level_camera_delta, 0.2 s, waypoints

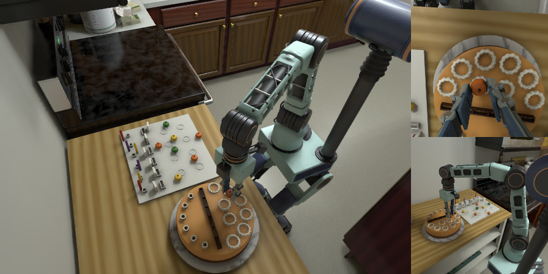R 82 728 428, 0 100 0, 65 0 -76, 27. Base. Camera 1759, 1 75 66, 100 -1 0

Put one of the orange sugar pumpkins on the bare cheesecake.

R538511416499483500495 B500500500
